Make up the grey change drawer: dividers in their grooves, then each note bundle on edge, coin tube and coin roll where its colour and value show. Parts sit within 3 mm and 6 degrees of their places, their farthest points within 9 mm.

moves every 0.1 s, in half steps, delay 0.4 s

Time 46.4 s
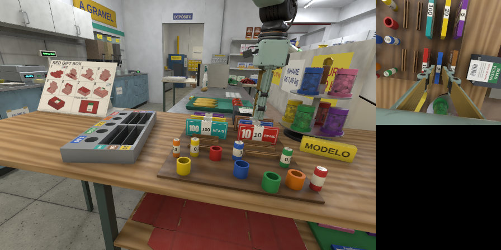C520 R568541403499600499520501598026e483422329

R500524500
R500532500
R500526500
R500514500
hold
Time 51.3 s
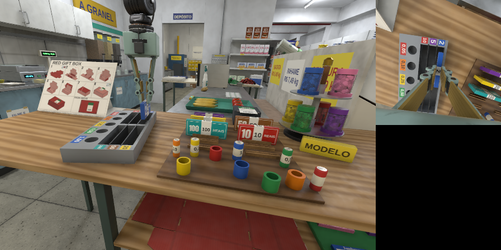C520 R457536425500600499600500502015e419380339

R500514500
R500526500
R500534500
R500540500
R500536500
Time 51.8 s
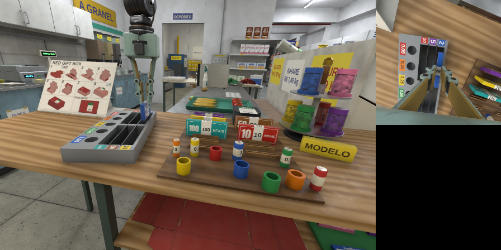C520 R457537425500600499600500501015e419380339

R500530500
R500522500
R500512500
hold
hold
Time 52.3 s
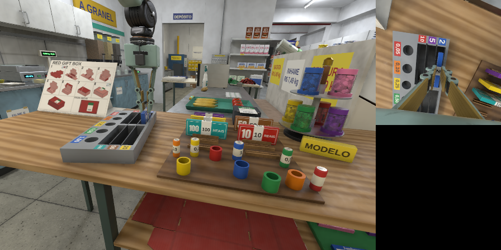C520 R457546425500600499600500502015e421384343

R500488500500500500511
R502472500
R506450499500498500500
R512440500500494500500
R529448501500484500500
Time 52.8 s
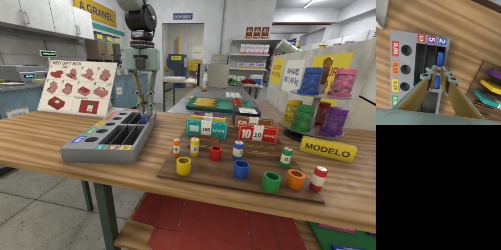C520 R457548425500600499600500501015e421386344

R547464500500474500500
R559484500498466500500
R563496501498464500500
R565502501500462500500
R565502501502462500500
